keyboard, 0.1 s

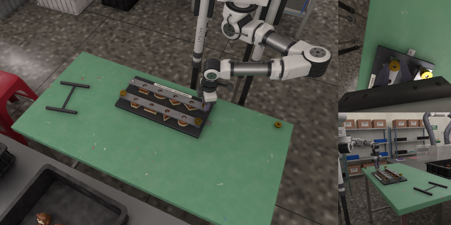R 164 958 726, 0 100 1, 13 1 -99, 28. Base. Camera 1023, 0 81 58, 100 0 0

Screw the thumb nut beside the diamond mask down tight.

> z15
